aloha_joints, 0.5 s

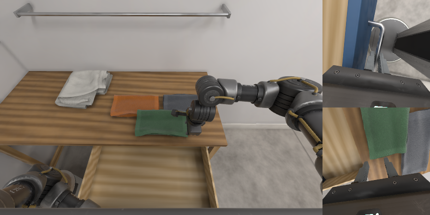R joints 72 23 -91 110 -83 -32 84, 480 -126 911, 24 7 -97, 97 0 24, 44. L joints 28 25 -122 119 6 -74 24, 112 67 735, 11 -26 -96, -99 1 -11, 12. Torso joints 832. Base. Head 0 52. Camera 127 0 1520, 61 0 -79, 0 -100 0
[0.489, 0.433, -2.138, 2.077, 0.106, -1.288, 0.411, 0.11, 1.249, 0.402, -1.582, 1.917, -1.442, -0.561, 1.463, 0.40, 0.832, 0.000, 0.000, 0.000, 0.000, 0.909]

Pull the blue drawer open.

[0.503, 0.399, -2.229, 2.077, 0.180, -1.293, 0.400, 0.00, 1.250, 0.404, -1.582, 1.922, -1.444, -0.561, 1.468, 0.40, 0.832, 0.000, 0.000, 0.000, 0.001, 0.909]
